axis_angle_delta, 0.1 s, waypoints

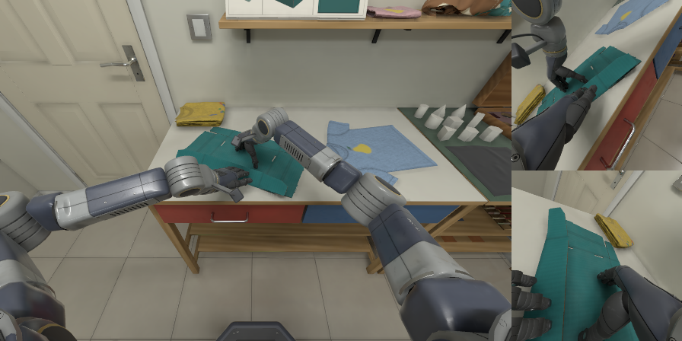R 669 35 815, 3 1 -100, 82 57 3, 96, tips 14 -11 122, 21 106 124, 4 104 125, -13 107 122, -28 104 102. L 480 80 812, 1 -1 -100, -90 43 -1, 28, tips 55 -104 74, 26 -144 97, 4 -151 104, -18 -145 97, -40 -123 85. Base. Head 0 46. Camera 108 2 1316, 70 0 -72, 0 -100 0

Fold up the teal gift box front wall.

right position: -0.2 0.0 -1.4; rotation: -0.33 0.94 -0.07 1.8; gripper: 8.3; thumb: 0.4 0.3 0.1; middle: 0.1 -1.3 0.1
left position: 0.9 -0.3 -1.2; rotation: 0.49 0.87 0.00 4.1; gripper: 2.9; index: 0.0 0.0 0.0; middle: 0.0 -0.5 -0.5; ring: 0.0 -0.1 0.0; little: 0.0 -0.1 -0.1
base: 0.0 0.0 0.0
head: 0.0 -0.1
